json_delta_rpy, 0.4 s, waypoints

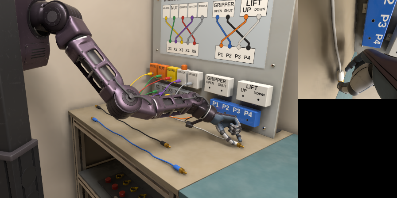R 233 -709 19, -48 -60 -64, 78 -62 0, 16, tips 13 19 104, 13 60 105, 5 36 62, -8 34 56, -18 33 50. Base. Camera -652 -627 408, 93 25 -28, 26 -97 1

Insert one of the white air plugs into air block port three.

{"arm": {"position": {"x": -1.3, "y": -1.3, "z": -7.4}, "rotation": {"roll": -0.1, "pitch": 0.0, "yaw": 0.0}, "thumb": {"thumb_x": -0.1, "thumb_y": 0.0, "thumb_z": 0.0}, "index": {"index_x": -0.1, "index_y": -0.4, "index_z": -0.1}, "middle": {"middle_x": 0.0, "middle_y": 0.1, "middle_z": 0.2}, "little": {"little_x": 0.2, "little_y": -0.1, "little_z": 0.0}}}
